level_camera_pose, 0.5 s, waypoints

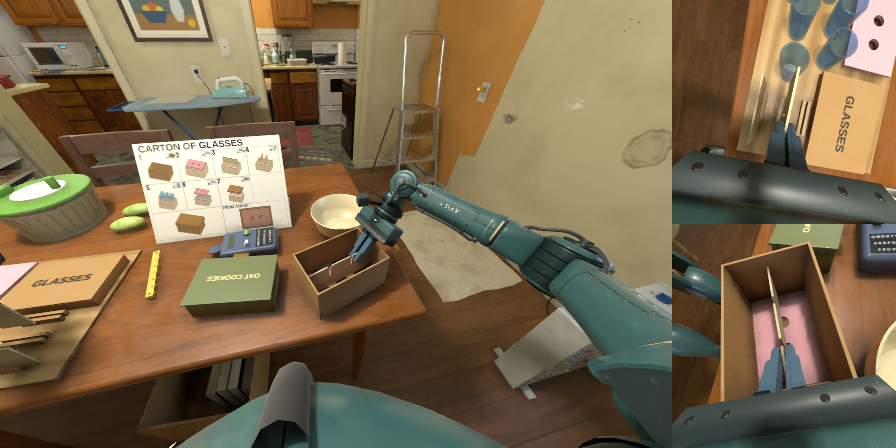R 52 430 388, -53 79 -32, -53 -1 85, 7. L -631 370 205, -34 94 -6, -17 0 99, 2. Base. Head -9 40. Camera 1265, 0 64 77, 100 0 0
R513607347447579468447499585007 L342593301466594494483500599002 B500500500 E500500

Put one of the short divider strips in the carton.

R513607347447579468447499585008 L360576305466594497492500600000
